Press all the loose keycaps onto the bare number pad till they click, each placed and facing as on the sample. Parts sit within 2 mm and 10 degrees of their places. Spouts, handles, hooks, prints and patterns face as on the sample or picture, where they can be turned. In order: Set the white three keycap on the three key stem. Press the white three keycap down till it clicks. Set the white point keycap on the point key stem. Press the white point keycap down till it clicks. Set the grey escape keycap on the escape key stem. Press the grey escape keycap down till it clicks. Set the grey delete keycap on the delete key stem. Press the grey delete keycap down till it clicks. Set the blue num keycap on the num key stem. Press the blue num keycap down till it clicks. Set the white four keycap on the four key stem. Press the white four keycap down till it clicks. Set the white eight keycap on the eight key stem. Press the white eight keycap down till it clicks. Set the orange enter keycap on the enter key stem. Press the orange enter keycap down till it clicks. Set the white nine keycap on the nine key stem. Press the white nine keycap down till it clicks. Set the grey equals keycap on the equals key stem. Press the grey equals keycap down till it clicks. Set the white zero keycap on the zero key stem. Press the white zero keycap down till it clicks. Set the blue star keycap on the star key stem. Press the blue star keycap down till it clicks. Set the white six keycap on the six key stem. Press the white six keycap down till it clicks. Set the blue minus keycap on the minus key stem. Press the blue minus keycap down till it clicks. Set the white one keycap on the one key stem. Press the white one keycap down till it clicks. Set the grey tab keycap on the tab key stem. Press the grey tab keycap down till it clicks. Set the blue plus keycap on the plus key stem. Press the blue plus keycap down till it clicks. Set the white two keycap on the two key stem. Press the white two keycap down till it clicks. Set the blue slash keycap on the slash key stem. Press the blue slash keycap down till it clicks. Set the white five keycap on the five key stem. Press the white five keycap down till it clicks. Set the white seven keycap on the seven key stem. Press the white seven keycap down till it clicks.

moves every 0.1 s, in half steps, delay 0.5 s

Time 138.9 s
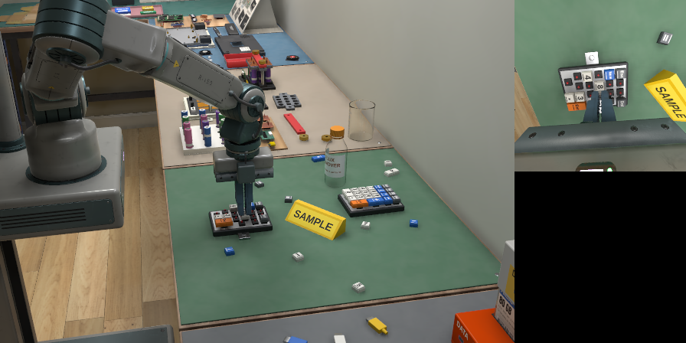C526 R493656524500600500599500517003e434551477

R501486502
R507478510500502500500
R517480520500506500524
R534492537500514500500
R552496554500520500500
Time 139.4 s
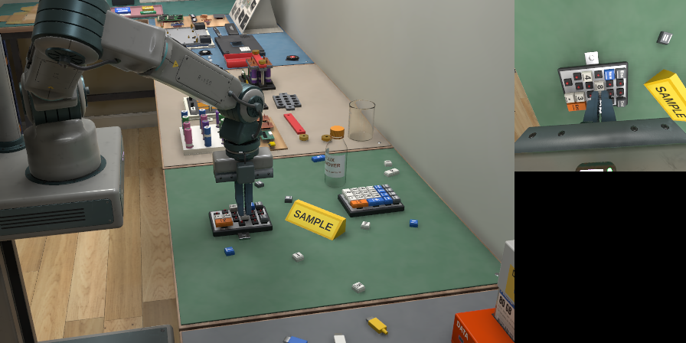C526 R493657524501600500599499517003e434552477

R568498572500526500500
R575502581500530500500
R568518572499526498500
R552532556499520498500
